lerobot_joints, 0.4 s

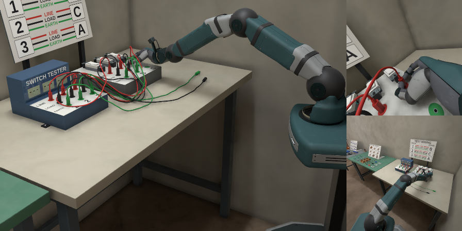R joints 35 58 66 -15 75, 775 -450 65, 91 8 -41, 8 -100 0, 4, tips 20 31 107, 19 56 109, 7 45 63. Torso joints 476. Base. Camera 374 1338 667, 11 -90 -43, -99 -12 -1
{"j1.pos": 34.7, "j2.pos": 58.1, "j3.pos": 66.3, "j4.pos": -15.4, "j5.pos": 75.0, "grip.pos": 4, "thumb_x.pos": 20.5, "thumb_y.pos": 31.2, "thumb_z.pos": 107.5, "index_x.pos": 19.1, "index_y.pos": 55.8, "index_z.pos": 108.9, "middle_x.pos": 6.6, "middle_y.pos": 45.1, "middle_z.pos": 62.7, "t1.pos": 476.3, "forward.pos": 0.0, "left.pos": 0.0, "turn_left.pos": 0.0}

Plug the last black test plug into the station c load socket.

{"j1.pos": 35.2, "j2.pos": 55.8, "j3.pos": 69.6, "j4.pos": -16.3, "j5.pos": 75.0, "grip.pos": 23, "thumb_x.pos": 17.2, "thumb_y.pos": 23.0, "thumb_z.pos": 106.1, "index_x.pos": 16.9, "index_y.pos": 72.2, "index_z.pos": 107.9, "middle_x.pos": 6.6, "middle_y.pos": 44.1, "middle_z.pos": 68.7, "t1.pos": 476.6, "forward.pos": 0.1, "left.pos": 0.0, "turn_left.pos": 0.0}
